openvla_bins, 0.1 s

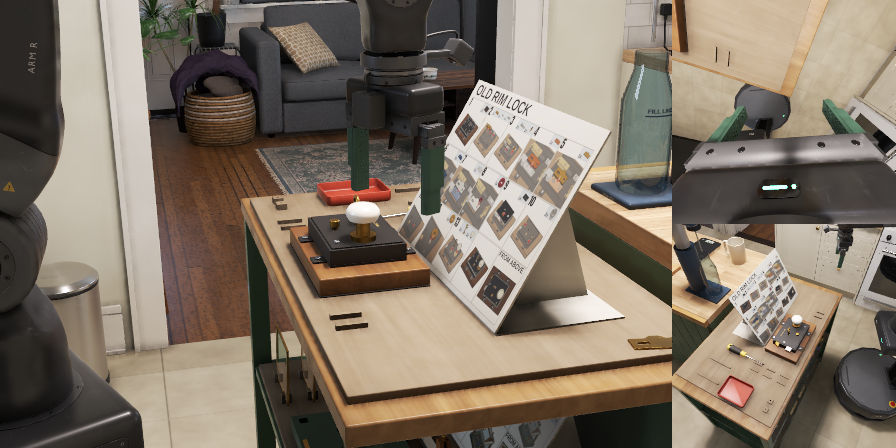R 64 -37 1018, 2 95 31, 60 24 -77, 110. Base. Camera 542, -2 -95 -31

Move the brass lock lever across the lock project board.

128 128 128 128 128 128 255 128 128 128
